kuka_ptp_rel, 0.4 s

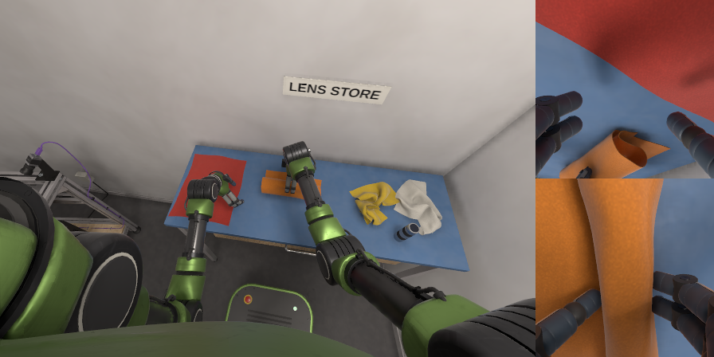R joints -24 22 72 -11 -70 -155, 574 -4 882, -23 0 -97, -97 -1 23, 39, tips 0 -27 145, 12 29 147, -12 28 147. L joints 7 -12 110 6 -52 -151, 493 209 896, 21 -38 -90, 88 48 0, 72, tips 0 45 146, 12 -44 147, -12 -44 146. Torso joints 720. Base. Camera 100 12 1710, 51 9 -86, 17 -99 0

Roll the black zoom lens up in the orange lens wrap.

R: PTP_REL {A1 0.00, A2 0.17, A3 -0.31, A4 -0.01, A5 0.13, A6 0.03}
R: GRIP(23.8)
L: GRIP(71.8)
